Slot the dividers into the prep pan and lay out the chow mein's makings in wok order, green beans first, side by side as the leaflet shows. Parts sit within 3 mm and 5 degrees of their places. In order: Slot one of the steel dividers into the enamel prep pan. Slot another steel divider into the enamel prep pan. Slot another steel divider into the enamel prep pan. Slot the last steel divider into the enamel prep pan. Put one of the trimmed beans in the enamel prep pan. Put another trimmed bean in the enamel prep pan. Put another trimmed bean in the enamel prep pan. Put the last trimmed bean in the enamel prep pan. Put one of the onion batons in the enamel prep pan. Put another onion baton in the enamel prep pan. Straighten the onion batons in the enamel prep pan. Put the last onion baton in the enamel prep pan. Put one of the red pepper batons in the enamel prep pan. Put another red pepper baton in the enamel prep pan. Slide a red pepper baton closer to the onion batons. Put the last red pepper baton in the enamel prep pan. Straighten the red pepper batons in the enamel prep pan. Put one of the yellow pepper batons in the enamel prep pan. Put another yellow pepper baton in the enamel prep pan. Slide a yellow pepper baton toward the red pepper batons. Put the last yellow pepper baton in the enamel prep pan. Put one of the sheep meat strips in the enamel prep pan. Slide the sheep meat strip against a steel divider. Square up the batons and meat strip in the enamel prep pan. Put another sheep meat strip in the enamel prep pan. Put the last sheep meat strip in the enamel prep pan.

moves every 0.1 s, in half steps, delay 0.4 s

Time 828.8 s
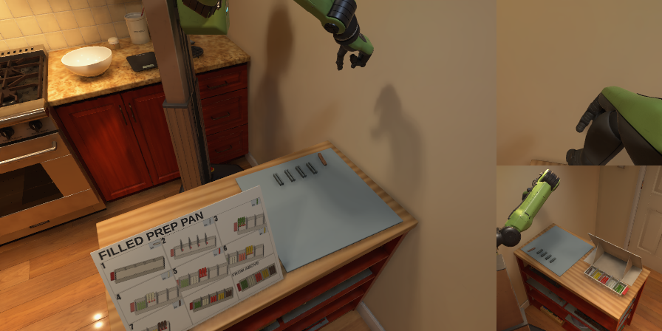C544 R578599466494594533598499521016t515525624i516569625m506543574r490540566e495519448

R500520500e500522500
R500528500e500528500
R500536502e500536500
R500542502e500542500
R502546500e500544500
R500552500e502546498
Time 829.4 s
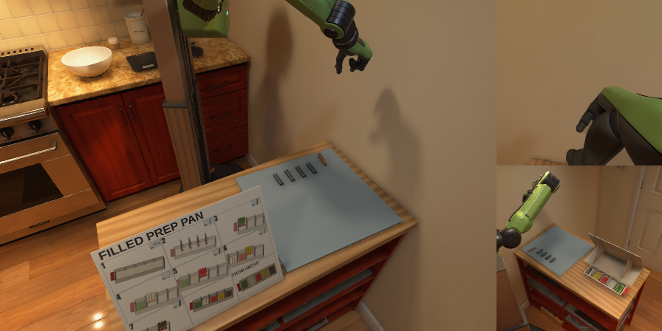C544 R578603466494594533598498522016t515525624i516569625m506543574r490540566e495522448

R500550500e500546498
R502546500e500544500
R502544500e500544500
R500544502e500544500
R500546502e500544500
